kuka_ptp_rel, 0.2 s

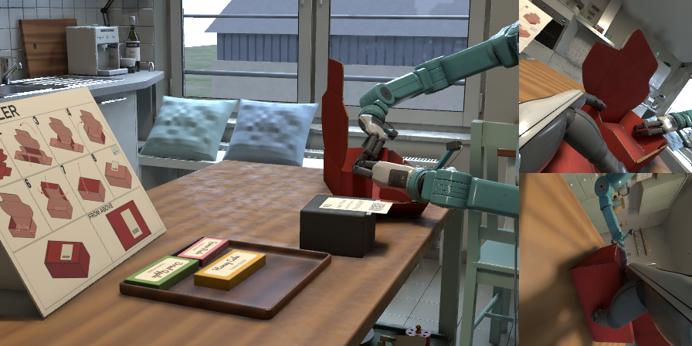R joints 63 53 -74 102 104 -29 -83, 522 -124 887, 54 28 -80, -16 96 23, 26, tips 15 26 124, 21 68 125, 4 67 125. L joints 19 15 -3 91 93 -61 3, 501 96 917, -16 -96 -21, -97 19 -12, 96, tips 14 23 118, 24 -106 124, 14 -109 124. Torso joints 286. Base. Camera 873 1628 1253, -6 -98 -21, -100 7 0

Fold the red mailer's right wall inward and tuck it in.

R: PTP_REL {A1 -0.01, A2 -0.07, A3 0.04, A4 -0.14, A5 0.10, A6 -0.07, A7 -0.12}
R: GRIP(24.1)
L: PTP_REL {A1 -4.32, A2 -1.83, A3 -0.31, A4 6.17, A5 -6.93, A6 7.46, A7 5.10}
